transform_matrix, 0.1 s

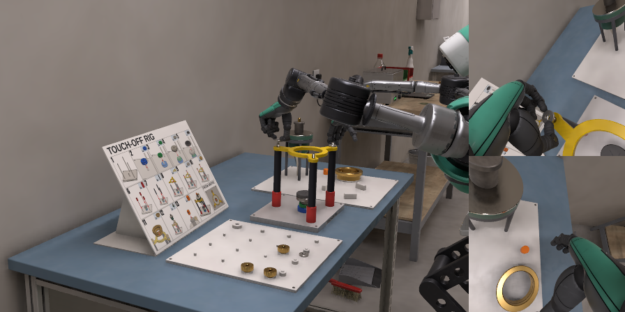R 562 -453 123, -27 18 -95, 78 -53 -33, 96, tips 15 -25 116, 21 119 116, 4 120 117, -12 120 114, -28 115 94. L 618 8 209, 0 0 -100, -91 42 0, 10, tips 18 -29 107, 18 -63 108, 6 -45 63, -10 -43 55, -22 -42 51. Base. Camera -87 1592 587, 46 -86 -24, -88 -47 1
right matrix: 0.563 0.780 -0.271 0.562 0.826 -0.534 0.181 -0.453 -0.004 -0.326 -0.945 0.123; gripper: 0.096; thumb: 0.015 -0.025 0.116; index: 0.021 0.119 0.116; middle: 0.004 0.120 0.117; ring: -0.012 0.120 0.114; little: -0.028 0.115 0.094
left matrix: -0.423 -0.906 0.002 0.618 -0.906 0.423 0.003 0.008 -0.003 -0.001 -1.000 0.209; gripper: 0.010; thumb: 0.018 -0.029 0.107; index: 0.018 -0.063 0.108; middle: 0.006 -0.045 0.063; ring: -0.010 -0.043 0.055; little: -0.022 -0.042 0.051
base: 0.000 0.000 0.000

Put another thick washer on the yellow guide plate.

right thumb: 0.015 -0.025 0.115; middle: 0.004 0.119 0.118; little: -0.029 0.116 0.094
left matrix: -0.423 -0.906 0.002 0.617 -0.906 0.423 0.003 0.007 -0.003 0.000 -1.000 0.203; gripper: 0.000; thumb: 0.017 -0.032 0.105; index: 0.019 -0.058 0.106; ring: -0.010 -0.044 0.055; little: -0.021 -0.042 0.051
